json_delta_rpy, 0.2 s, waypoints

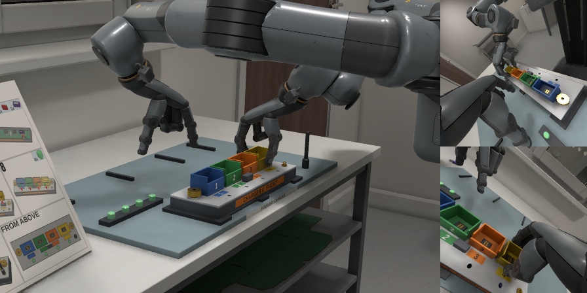R 482 -39 67, 3 3 -100, 100 -6 2, 34, tips 16 20 123, 26 70 125, 6 71 124, -14 43 57. L 580 153 121, 0 -1 -100, 35 94 -1, 66, tips 17 10 123, 29 -102 125, 6 -44 75, -13 -41 66. Base. Camera -139 1297 476, 45 -85 -26, -88 -48 4

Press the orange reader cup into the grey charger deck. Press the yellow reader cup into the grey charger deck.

{"right": {"position": {"x": 1.3, "y": 0.5, "z": 1.9}, "rotation": {"roll": 0.0, "pitch": -0.1, "yaw": 0.1}, "grip": 0.37, "thumb": {"thumb_x": 0.0, "thumb_y": -1.1, "thumb_z": 0.0}, "index": {"index_x": 0.0, "index_y": 1.5, "index_z": 0.0}, "middle": {"middle_x": 0.0, "middle_y": 1.5, "middle_z": 0.0}, "ring": {"ring_x": 0.1, "ring_y": 0.0, "ring_z": -0.1}}, "left": {"position": {"x": 0.9, "y": 2.8, "z": -0.8}, "rotation": {"roll": -0.5, "pitch": -0.6, "yaw": -2.1}, "grip": 0.53, "thumb": {"thumb_x": 0.0, "thumb_y": -11.3, "thumb_z": 0.5}, "index": {"index_x": -1.0, "index_y": 12.2, "index_z": 0.4}, "middle": {"middle_x": 0.0, "middle_y": -0.2, "middle_z": -0.1}, "ring": {"ring_x": -0.3, "ring_y": 0.0, "ring_z": 0.1}}}
